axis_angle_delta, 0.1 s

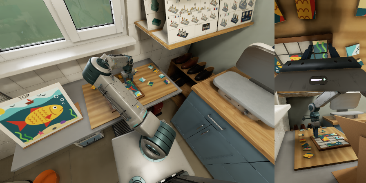R 609 -23 878, 0 0 -100, 19 -98 0, 55. Camera -6 124 1538, 57 -21 -79, -35 -94 0

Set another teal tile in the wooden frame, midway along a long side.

position: 0.2 -0.2 0.7; gripper: 6.2
